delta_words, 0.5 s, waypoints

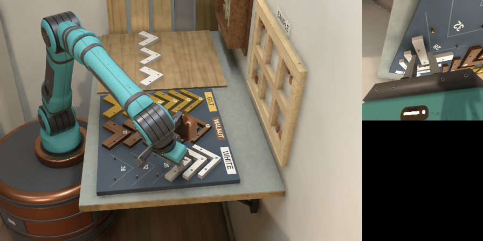R -13 892 912, 23 92 30, -79 0 61, 27. Camera 946, 0 62 78, 100 0 0

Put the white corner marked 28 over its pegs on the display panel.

R left 32 up 28 away 193 tipnear 5 cw 1 tipleft 4 open 11
